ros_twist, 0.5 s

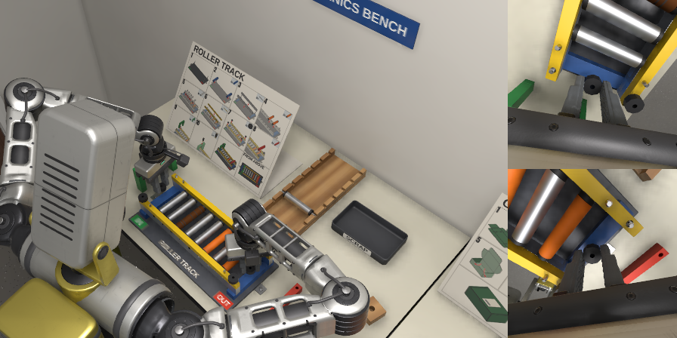R 353 -154 69, 0 -1 -100, 69 -73 0, 23. L 419 190 85, 0 -1 -100, -100 0 0, 23. Base. Camera -204 -545 1208, 55 37 -75, 57 -82 0

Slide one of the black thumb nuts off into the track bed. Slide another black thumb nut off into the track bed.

right_twist: {linear: {x: 0.000, y: 0.000, z: -0.029}, angular: {x: 0.00, y: 0.00, z: 0.00}}
right_gripper: {position: 0.014}
left_twist: {linear: {x: -0.006, y: -0.001, z: -0.063}, angular: {x: 0.02, y: 0.00, z: -0.03}}
left_gripper: {position: 0.014}
cmd_vel: {linear: {x: 0.000, y: 0.000}, angular: {z: 0.000}}
